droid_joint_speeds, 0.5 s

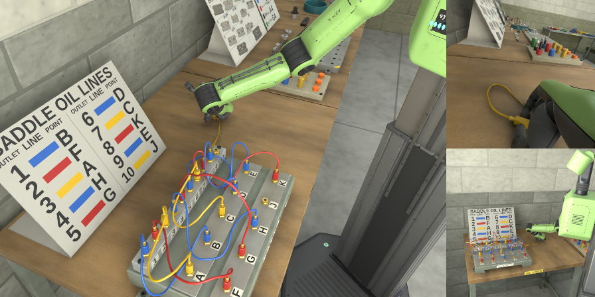R joints 6 33 64 -101 163, 298 -544 -4, 8 -39 -92, -98 -20 0, 3, tips 18 34 106, 18 59 108, 6 43 67, -10 40 59. Torso joints 868. Base. Camera 810 293 706, -42 -63 -65, -84 54 3

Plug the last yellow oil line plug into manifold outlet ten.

[-0.18, 0.12, 0.38, -0.11, -0.15, 1.00, 0.001, -0.005, 0.004, 0.000, 0.004, 0.003, 0.000, 0.001, -0.003, 0.000, 0.002, -0.003, 0.000, 0.000, 0.000, 0.000]
